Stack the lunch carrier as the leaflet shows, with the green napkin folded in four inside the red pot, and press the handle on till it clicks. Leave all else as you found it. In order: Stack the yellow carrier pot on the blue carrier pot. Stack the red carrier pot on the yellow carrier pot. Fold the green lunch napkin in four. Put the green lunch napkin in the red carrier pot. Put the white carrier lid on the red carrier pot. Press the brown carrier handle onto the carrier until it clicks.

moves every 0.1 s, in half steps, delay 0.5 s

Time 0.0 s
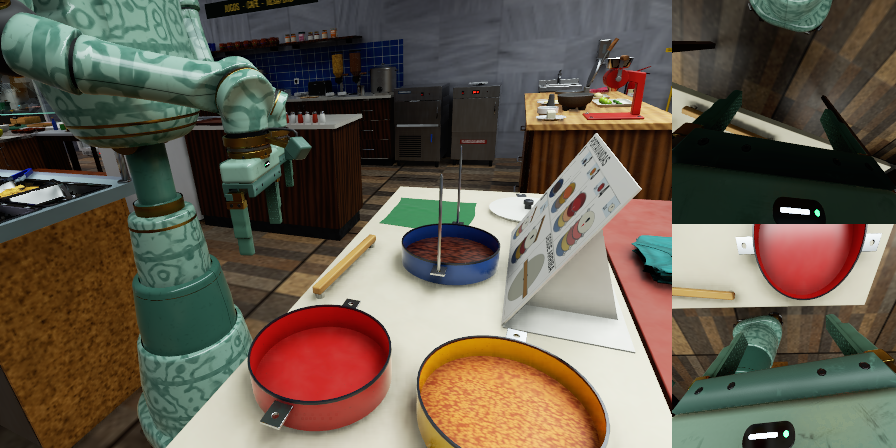C522 R466564396499600500480500402110e398486389 L459576494500600500520500598110e410515547

hold
Le515498513
L500498500e538494533
L500498500e556490543
R499498502 Le562484542
Le565476539
Le567470533
Le566466529
Le566462523
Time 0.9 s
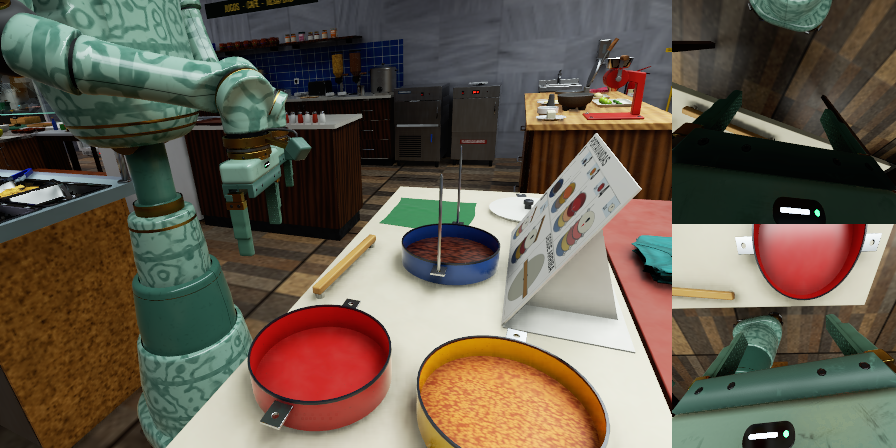C522 R466564396499600500480500402110e398486389 L459576494500600500520500598110e414514550

Le564456516
Le562452509
L498498499e560448502
Le558446495
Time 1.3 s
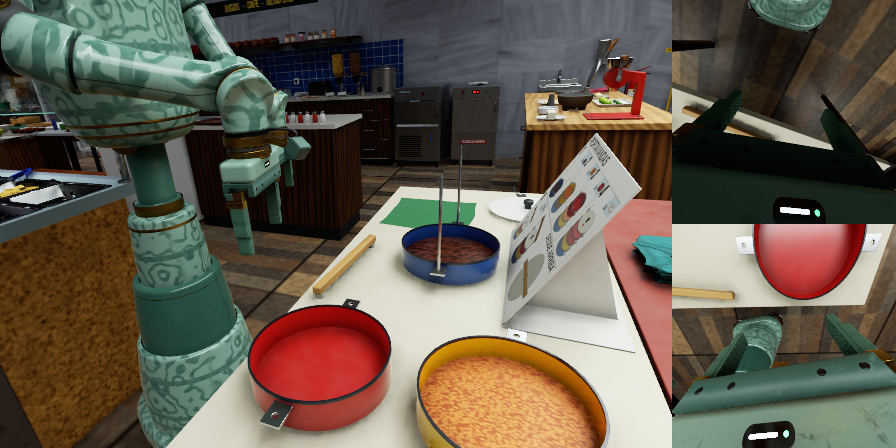C522 R466564396499600500480500402110e398486389 L459576494500600501520499598110e427510558

Le554444488
Le545448485
hold
hold
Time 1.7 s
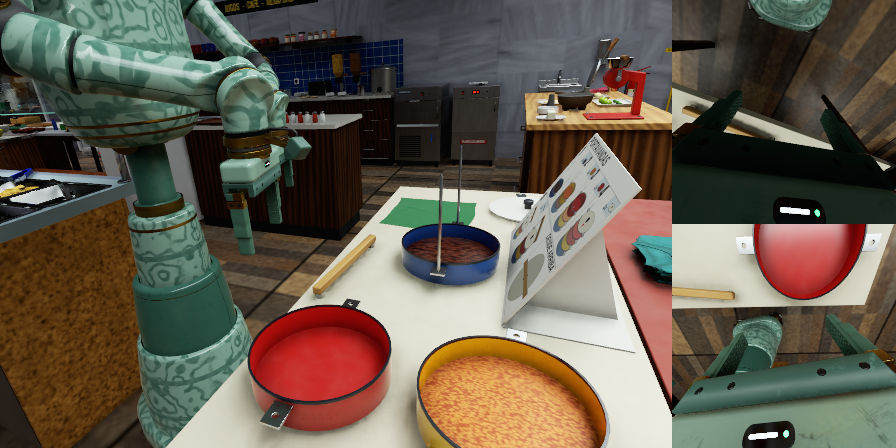C522 R466564396499600500480500402110e398486389 L459576494500600500520500598110e441501561

L497500501
hold
L500500500
hold
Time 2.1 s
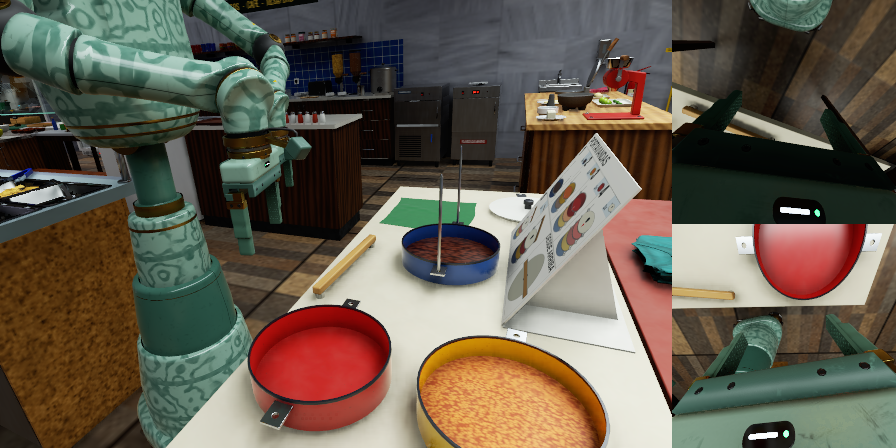C522 R466564396499600500480500402110e398486389 L459576494500600500520500598110e452489559

R500498500
Re499504496 Le506500502
hold
Re498510493 L500498500e508506507
Re496512492 L500496500e508508507
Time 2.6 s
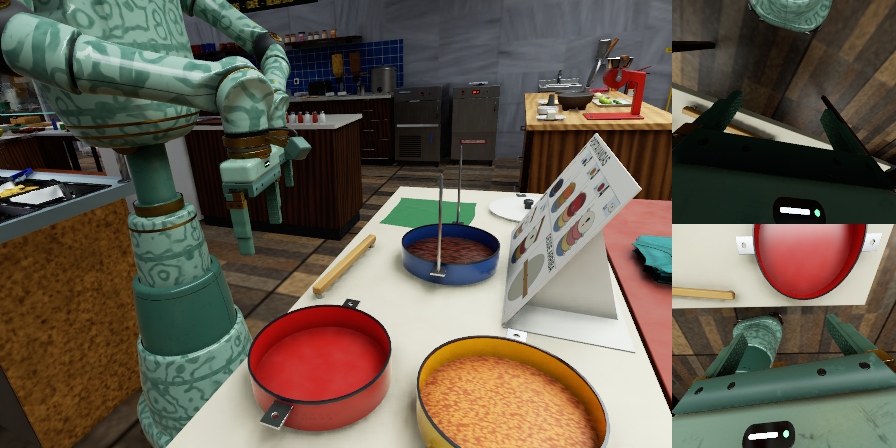C522 R466564396499600500480500402110e398486389 L459576494500600500520500598110e453489559

Re497514491 Le508512507
Re497512491 Le508510507
Re497516489 Le510512507
R498498499e497516489 Le512514508
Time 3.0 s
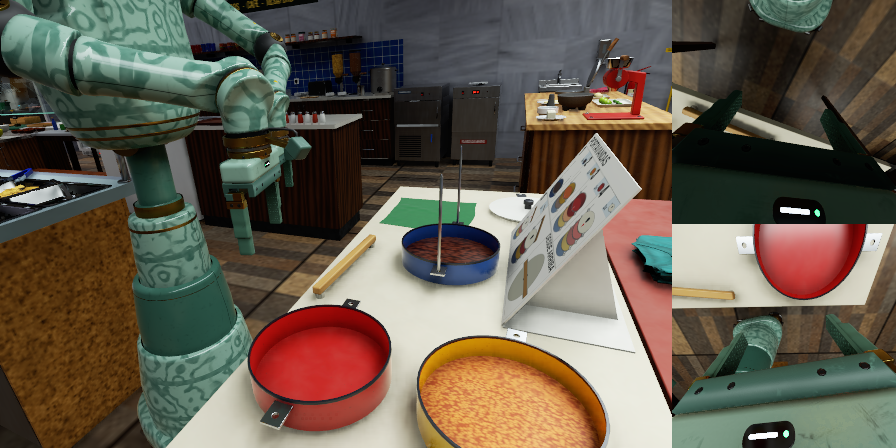C522 R466564396499600500480500402110e398487388 L459576494499600500520500598110e453489559

Re497518489 Le512516508
Re498520487 Le514516509
R500498500e498522487 Le515518507
Re500522487 L500498500e515518507
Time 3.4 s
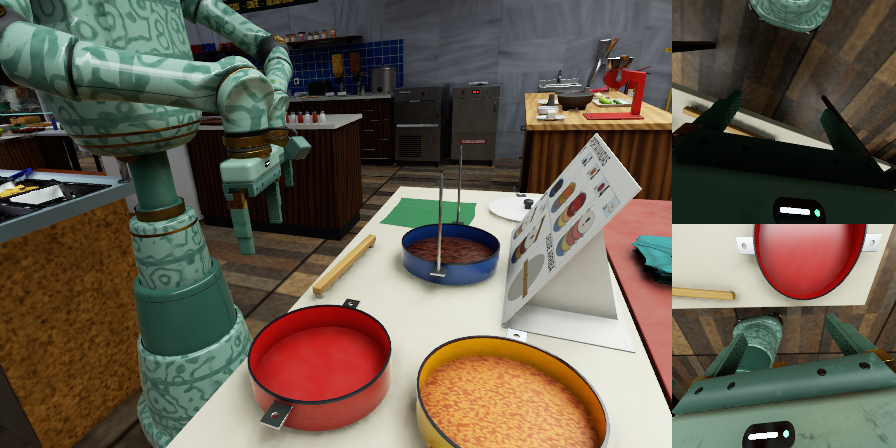C522 R466564396500600500480500402110e397490386 L459576494500600500520500598110e455491560

Re500522487 Le515518507
Re500524487 Le515520507
Re500524487 Le515520505
Re500522487 Le515518505
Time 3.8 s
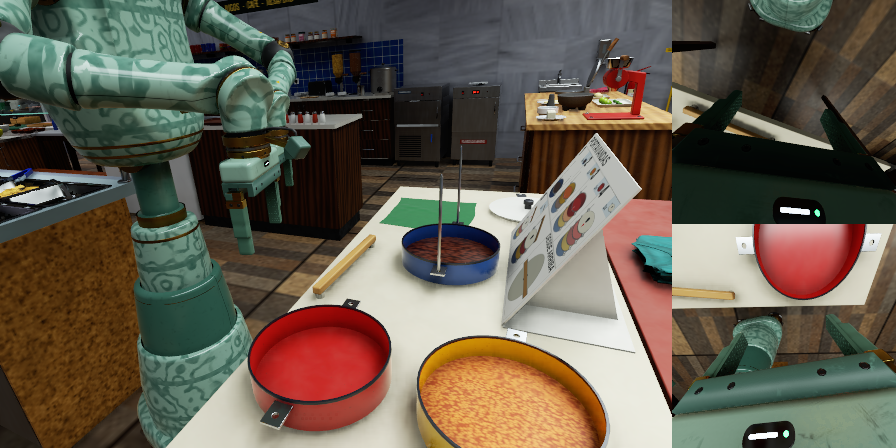C522 R466564396500600500480500402110e396493384 L459576494500600500520500598110e458494562

Re502522488 Le515516505
Re502522488 Le515516505
Re502522488 Le516518503
Re502522488 Le516518503
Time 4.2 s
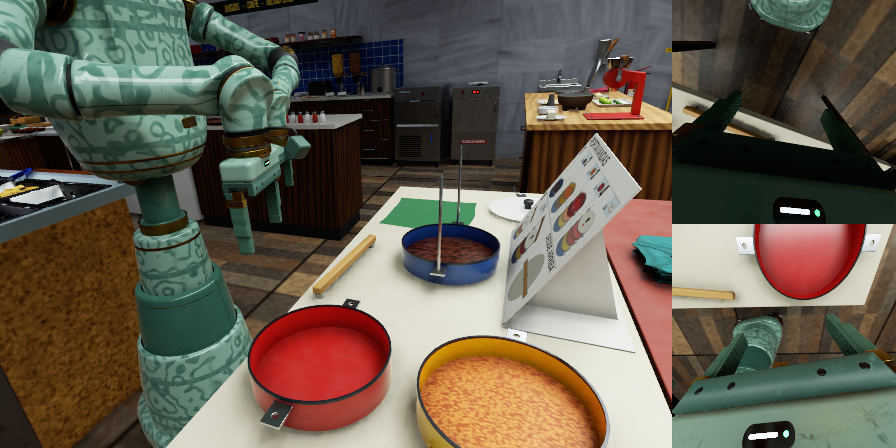C522 R466564396500600500480500402110e396499381 L459576494500600500520500598110e461499563

Re504522489 Le516516503
Re504522489 Le516516501
Re504524489 Le516516501
R497498501e504524489 Le516516501
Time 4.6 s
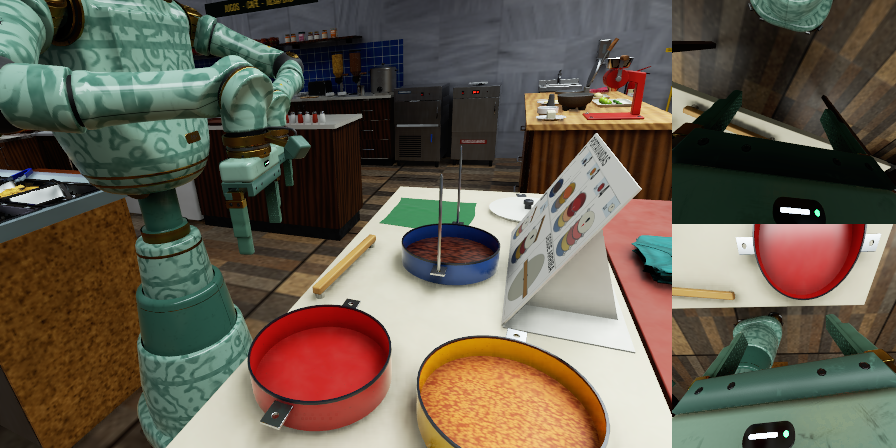C522 R466564396500600500480500402110e396503378 L459576494500600500520500598110e464503564

Re505524489 Le516514501
Re505522489 L497500501500500500500e516514501
R500500500e505522489 Le517516499
Re507524490 L500500500e515516498
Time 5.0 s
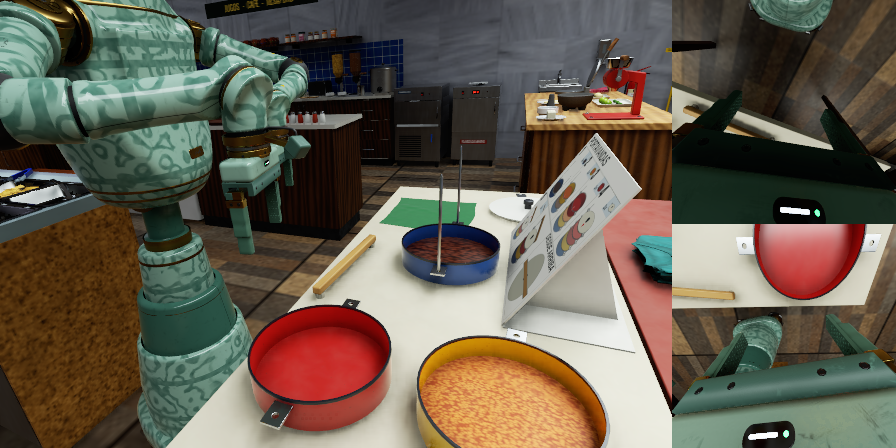C522 R466564396500600500480500402110e397508375 L459576494500600500520500598110e468506565

Re507524492 Le516514497
Re507522492 Le516512497
Re507520492 Le515512498
Re504518493 Le513510498
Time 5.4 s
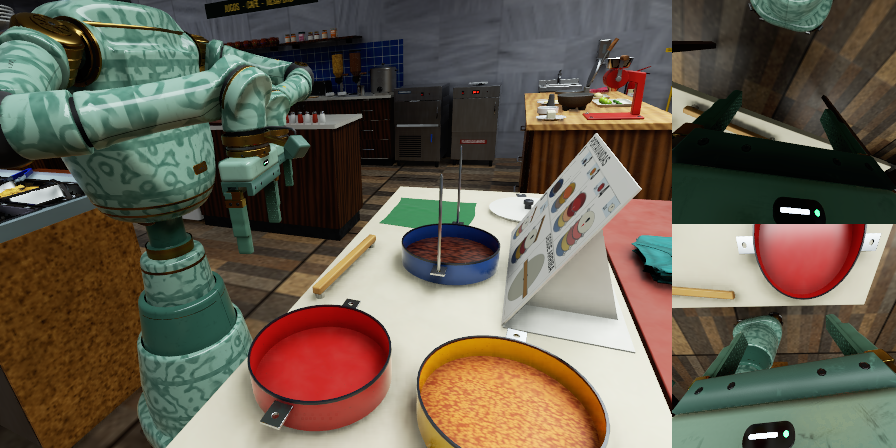C522 R466563396500600500480500402110e398513373 L459576494500600500520500598110e471510565

Re504514493 Le511508497
R497502501e504512495 Le509508499
Re503512497 L497502501e507508498
Re503510497 Le507506498
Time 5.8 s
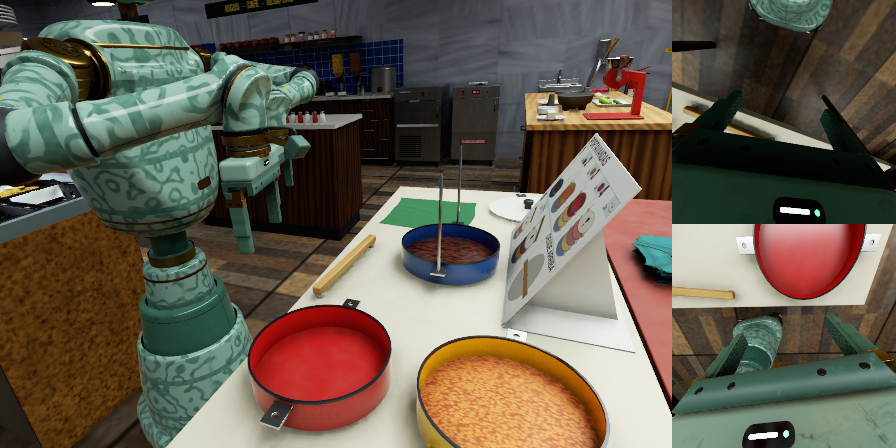C522 R466564396500600500480500402110e399518371 L459576494500600500520500598110e475513565

R500500500
Re503506499 Le504504499
hold
hold
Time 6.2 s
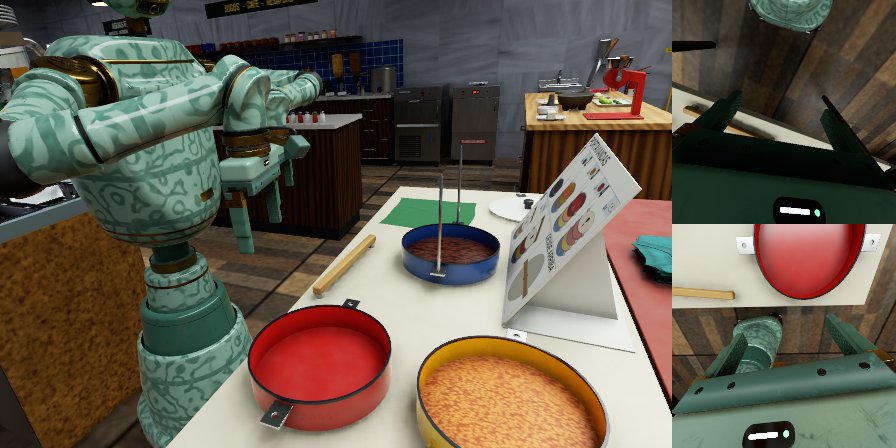C522 R466564396500600500480500402110e400521370 L459576494500600500520500598110e477515564

Re501502498 L500500500e503500499
hold
hold
hold
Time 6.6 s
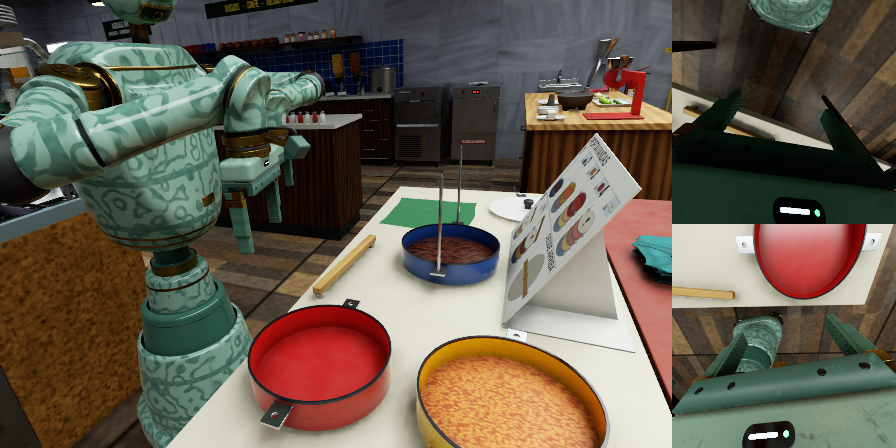C522 R466564396500600500480500402110e401523369 L459576494500600500520500598110e478515564

hold
R495506488500494500460 L504492499500518500500
R492516470500488500460 L513482500503538499500
R486530445500478500460 L523468499506562495500
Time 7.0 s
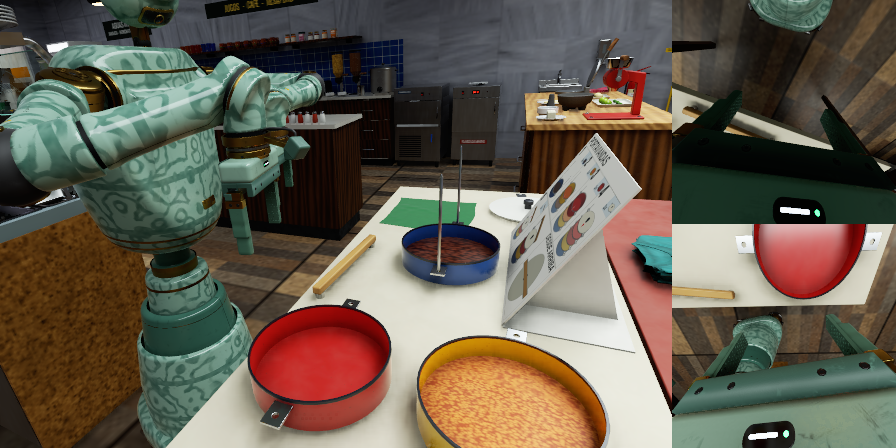C522 R465564396499600500480500402110e401523369 L459576494500600500520500598110e479516564

R480540423501468498466 L530458499506582495500e501492498
R474550402501458498500 L532454497504590493500e500498500
R471556391498452499500 L534456498504590493500e499500502
R471560386498450499500 L534456498502590492500e499502504
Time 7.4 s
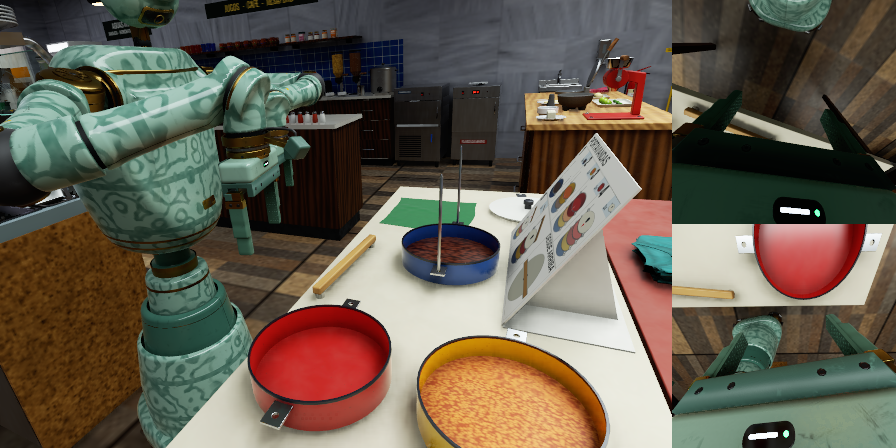C522 R465564395499600500482500402105e400524369 L460575494500600500525500597110e479516564

R471560386499452497500 L534454498502592492500e500506506
R473554397499456497500 L534456498500592492500e499512504
R477544411498462499500 L533454496499590491500e498516506
R484530438498474499500 L533454496497590491500e496520505
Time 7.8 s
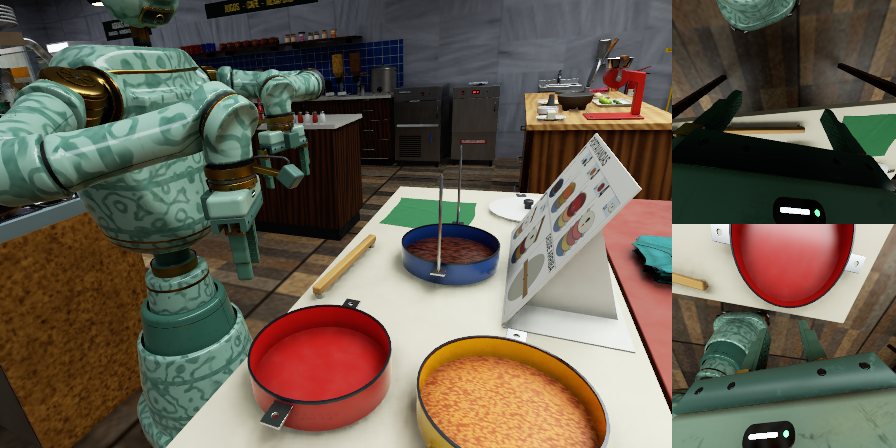C522 R461573380500600501505501400040e391526367 L466567494504600502573496569110e479514564

R490518465498484499500 L533456496496590492500e497524503
R497508484 L531456495495592494500e496526499
R498504493498496499500 L531456495495592494500e497522495
R499502496 L529454494495590494500e499506497
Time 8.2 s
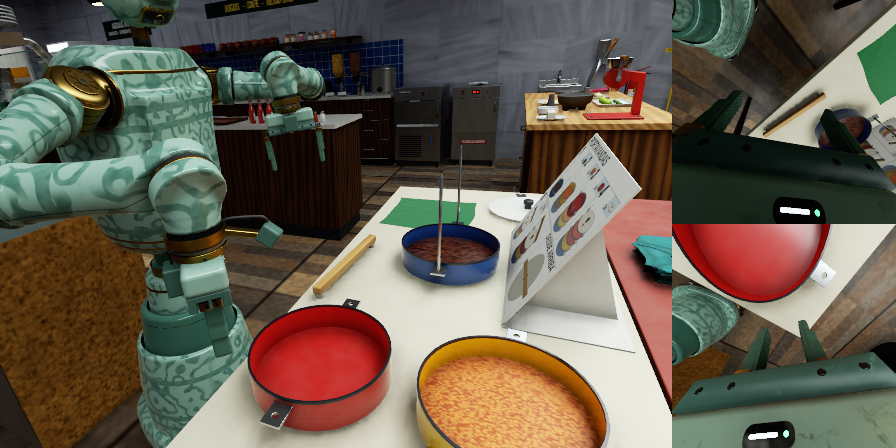C522 R455585356500600501539501408040e384528366 L473557493509600498599491507110e479515565

R498500499500500500500 L525456495493586496500e502488501
L520466498494566498500e502486501
L513478500496544499500e503490499
L507486498498526499500e502490501
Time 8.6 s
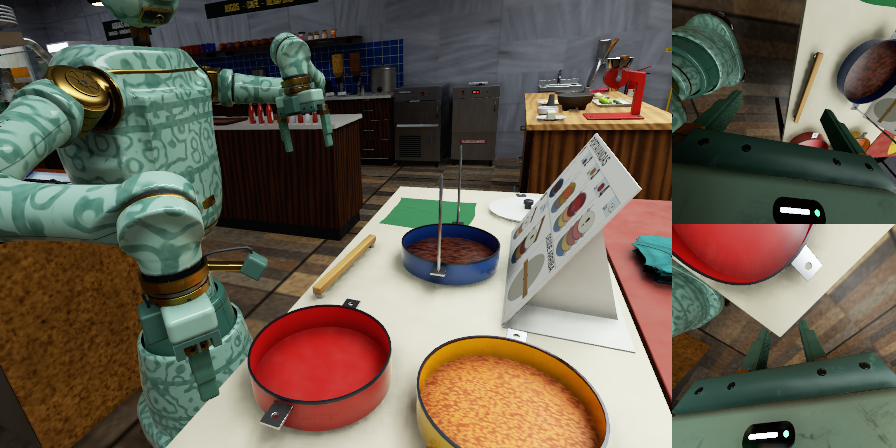C522 R453590347500600500552500414040e384529367 L480548492509599488581485443110e478520566

R500500500 L503494499498512499500e501490503
L500498500
hold
L499498502500500500500
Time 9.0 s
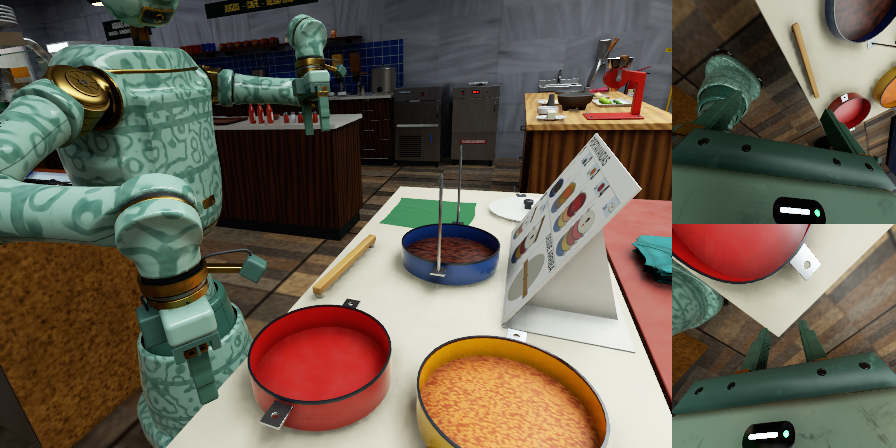C522 R453590346500600500552500415040e384529367 L486539491501598480534481408110e478519565

hold
hold
B501501500
B504502500
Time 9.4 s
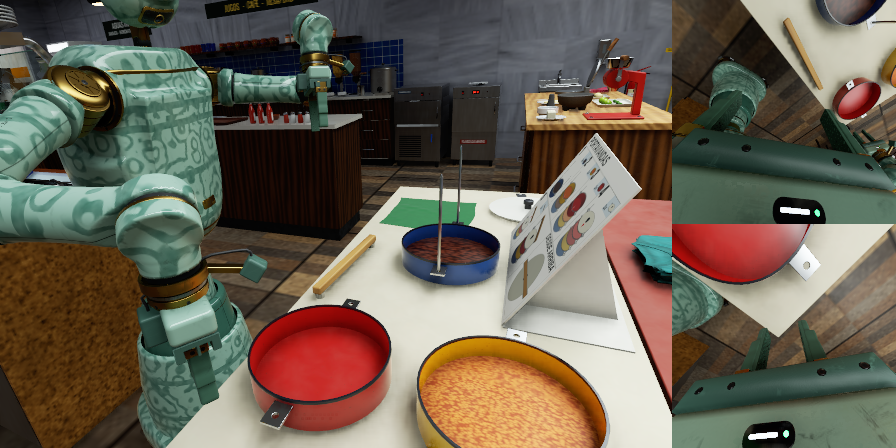C522 R453590346500600500552500415040e384530367 L487537491499598478522479405110e478518566

B506503501
B508504501
B511505501
B514506502
B516507502
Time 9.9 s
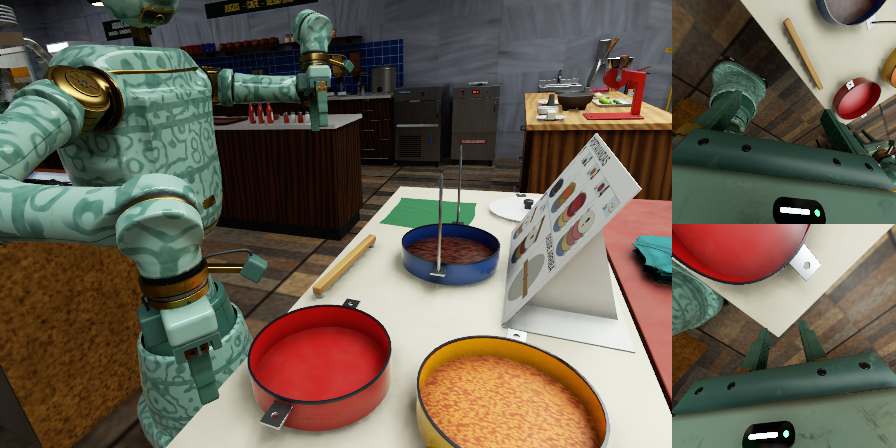C522 R453590346500600500552500415040e384530367 L487537491499598478522479405110e479517566

B518508502
B519509502
B521510503
B523511503
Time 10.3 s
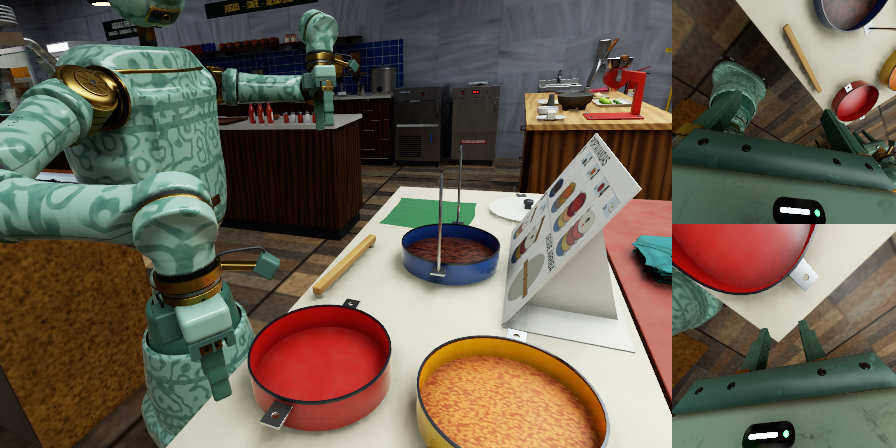C522 R457590347500600500552500415040e388530368 L491537492499598478522479405110e482517567

B525512503
L500500500 B526512503
B526512503
B527513503
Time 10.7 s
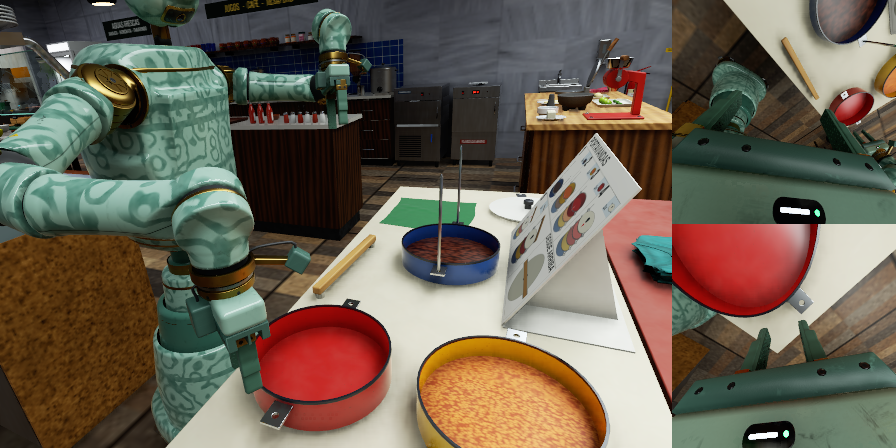C522 R466590350500600500553500415040e397530369 L499537495499598478523479405110e490517570

B528513503
B528513503
B528513503
B528513503
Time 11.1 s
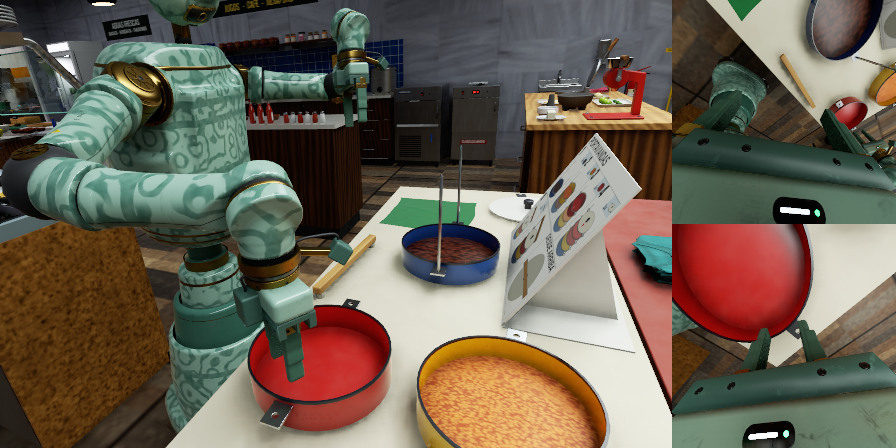C522 R479590353500600500554500416040e410530372 L511537499499598478524479405110e501517573

B527513503
B526512503
B525512503
B524511503
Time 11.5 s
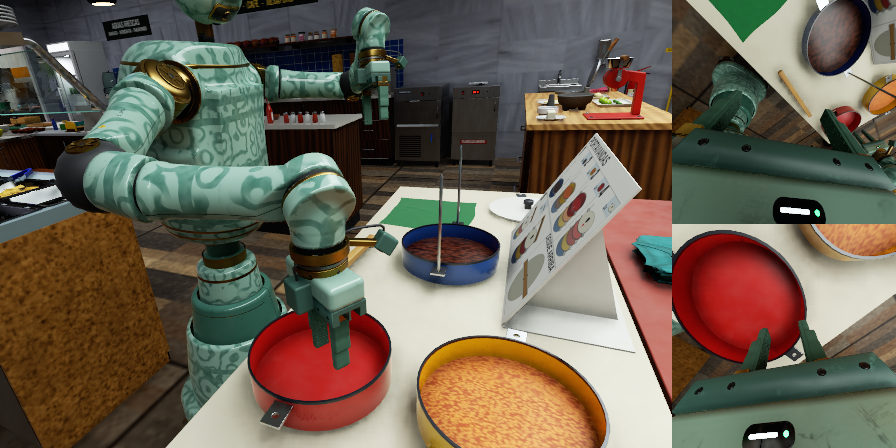C522 R493590357500600500554500416040e424530376 L524537503499598478525479405110e513518578

B523511503
B522510503
B520509502
B517508502
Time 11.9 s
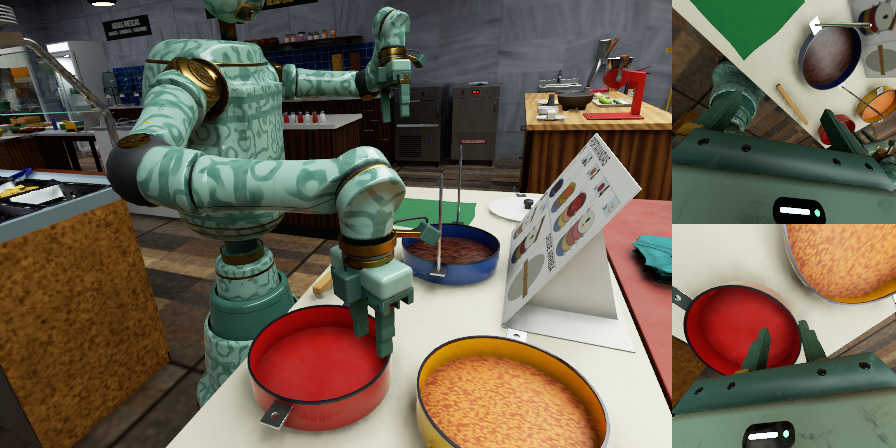C522 R507590362500600500555500417040e437530379 L536537508500598478525479406110e525518582

B515507502
B513506502
B511505501
B509504501
